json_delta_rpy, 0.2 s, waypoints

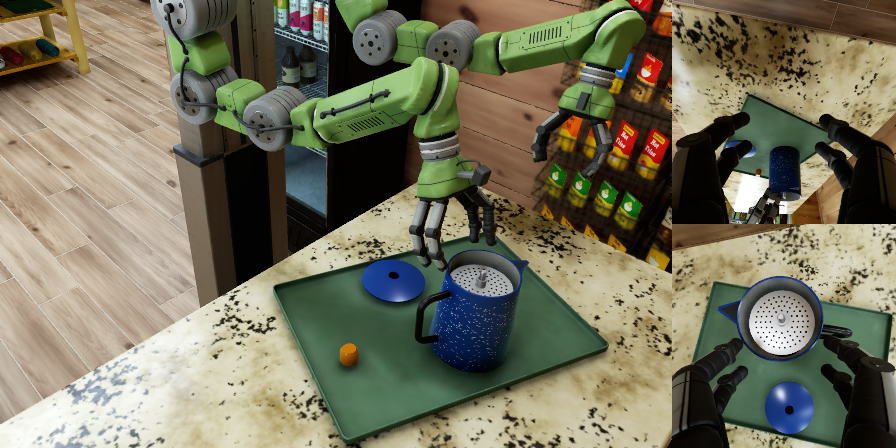R 635 -137 175, 41 -9 -91, -22 -98 -1, 90, tips 18 -54 147, 18 53 147, -18 53 147, -18 -53 147. L 648 215 191, 3 -34 -94, 100 8 0, 77, tips 18 47 147, 18 -46 147, -18 -46 147, -18 46 147. Base. Camera 962 -796 730, -54 60 -59, 74 68 2

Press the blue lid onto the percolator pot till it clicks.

{"right": {"position": {"x": -26.4, "y": 4.2, "z": -19.2}, "rotation": {"roll": 1.0, "pitch": 5.6, "yaw": 0.0}, "grip": 0.95, "thumb": {"thumb_x": 0.0, "thumb_y": -16.0, "thumb_z": 0.0}, "index": {"index_x": 0.0, "index_y": 19.0, "index_z": 0.0}, "middle": {"middle_x": 0.0, "middle_y": 19.0, "middle_z": 0.0}, "ring": {"ring_x": 0.0, "ring_y": -19.0, "ring_z": 0.0}}, "left": {"position": {"x": 0.2, "y": 0.1, "z": 0.0}, "grip": 0.62, "thumb": {"thumb_x": 0.0, "thumb_y": 0.3, "thumb_z": -0.8}, "index": {"index_x": 0.0, "index_y": -1.0, "index_z": -0.5}, "middle": {"middle_x": 0.0, "middle_y": -1.0, "middle_z": -0.5}, "ring": {"ring_x": 0.0, "ring_y": 1.0, "ring_z": -0.5}}, "base": {"forward": -0.1, "left": 0.0, "turn_left": 0.0}}
